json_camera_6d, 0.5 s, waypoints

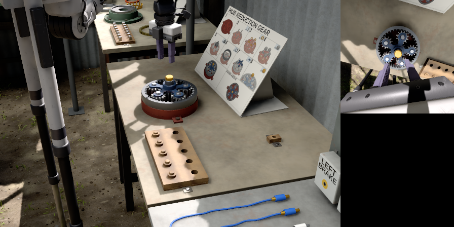R -14 -192 1410, 3 87 50, 71 33 -62, 42. Base. Camera 726, -1 -87 -50
{"arm": {"position": [-0.014, -0.192, 1.410], "rotation": [0.707, -0.370, 0.602, 0.706, 0.334, -0.624], "gripper": 0.042}, "base": [0.000, 0.000, 0.000]}

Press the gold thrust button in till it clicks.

{"arm": {"position": [-0.034, -0.218, 1.389], "rotation": [0.711, -0.362, 0.603, 0.703, 0.349, -0.619], "gripper": 0.110}, "base": [0.000, 0.000, 0.000]}
